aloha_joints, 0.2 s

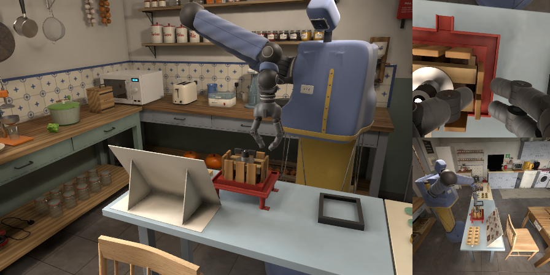R joints 124 29 -115 130 -64 17 87, 572 -69 1078, 1 3 -100, -21 98 3, 19, tips 0 -21 176, 15 20 178, -15 20 178. Torso joints 710. Base. Camera 1665 417 1520, -76 -55 -33, -58 81 -3
[2.171, 0.503, -2.009, 2.262, -1.114, 0.303, 1.514, 0.12, 0.000, -0.021, 0.176, 0.015, 0.020, 0.178, -0.015, 0.020, 0.178, 0.710, 0.000, 0.000, 0.000]

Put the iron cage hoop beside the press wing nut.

[2.184, 0.503, -1.997, 2.260, -1.121, 0.323, 1.517, 0.26, 0.000, -0.034, 0.176, 0.015, 0.033, 0.178, -0.015, 0.033, 0.178, 0.710, 0.000, 0.000, 0.000]
